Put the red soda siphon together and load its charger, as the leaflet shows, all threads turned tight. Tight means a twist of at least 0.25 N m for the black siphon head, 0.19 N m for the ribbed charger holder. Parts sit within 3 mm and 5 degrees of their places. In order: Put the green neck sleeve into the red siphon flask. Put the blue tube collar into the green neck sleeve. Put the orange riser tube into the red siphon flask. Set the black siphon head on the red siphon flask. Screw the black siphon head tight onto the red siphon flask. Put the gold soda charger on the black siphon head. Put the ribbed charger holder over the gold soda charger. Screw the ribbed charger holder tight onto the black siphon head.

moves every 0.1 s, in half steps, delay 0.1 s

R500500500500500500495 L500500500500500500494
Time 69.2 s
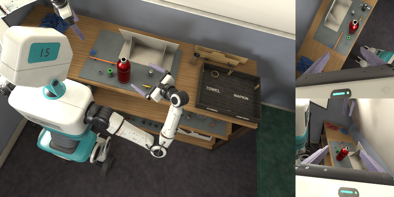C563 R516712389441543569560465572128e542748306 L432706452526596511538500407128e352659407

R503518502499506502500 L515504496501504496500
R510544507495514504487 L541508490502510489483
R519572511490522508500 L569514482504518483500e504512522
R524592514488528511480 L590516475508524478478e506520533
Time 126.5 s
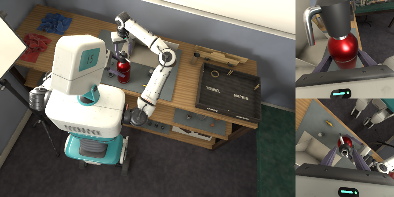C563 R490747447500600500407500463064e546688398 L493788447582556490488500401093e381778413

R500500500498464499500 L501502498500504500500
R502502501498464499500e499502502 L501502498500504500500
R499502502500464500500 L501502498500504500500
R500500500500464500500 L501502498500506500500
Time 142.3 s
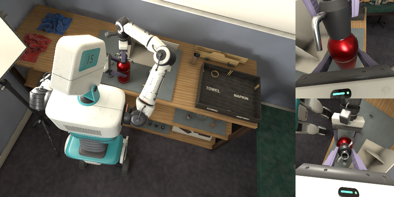C563 R490755448500600500497500600051e541678392 L493788448582556507509500400093e377779410

R500498500500540500500
R502498501499538502500
R502500501500526500500
R502500501500512500500
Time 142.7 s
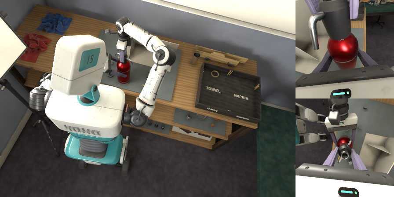C563 R490754447499600500521500598052e540677392 L494788448582556507508500400093e377779410

R499500502
hold
R499500502500502500519
hold
hold
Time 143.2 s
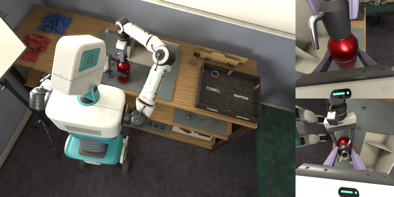C563 R490754447500600500523500597051e539677392 L494788448582556507508500400093e377779410

hold
R500498500500500500500
R500482500500492500500
R498468499500484500500
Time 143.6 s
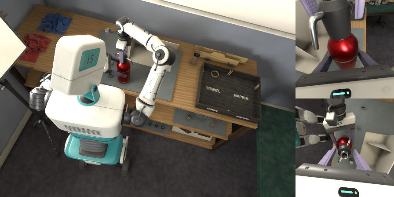C563 R490753448500600500522500598070e539676391 L494788448582556508509500400093e377780410

R499472497500476500500e499494494
R501482498500462500500e503500499
R502492501500434500500e509512508
R500500500500410500500e513520514
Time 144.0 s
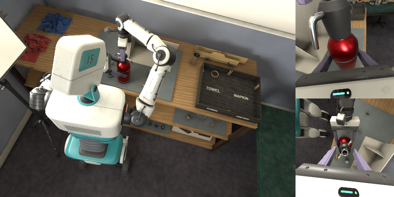C563 R490748447500600500498500600070e540676391 L494788448582556508509500400093e377780410

R500502500500398500500
R500500500500396500500
R502500501500396500500e510520514
R502500501500396500500
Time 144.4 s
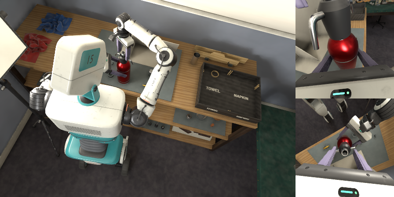C563 R490748447499600500429500570070e543681394 L494788448582556508509500400093e377780410

R500500500500396500500
R500502500501396498500e506520512
R500500500501396498500
R500500500500396500500e505518511
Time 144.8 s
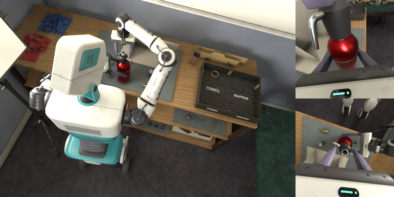C563 R490748448500600500400500498070e545686397 L494788448582556508509500400093e377779410

R500502500500396500500
R500500500500396500500
R500500500500396500500e502516508
R500500500500396500500
